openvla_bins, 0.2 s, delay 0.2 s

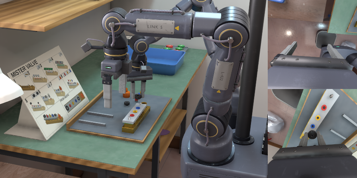R 17 26 1891, -2 93 36, -95 9 -28, 31. L -54 21 1311, -2 93 36, 31 -34 89, 110. Base. Camera 1630, 2 -93 -36

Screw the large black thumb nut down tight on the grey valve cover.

122 136 109 129 59 102 59 128 128 128 128 128 128 255 128 128 128
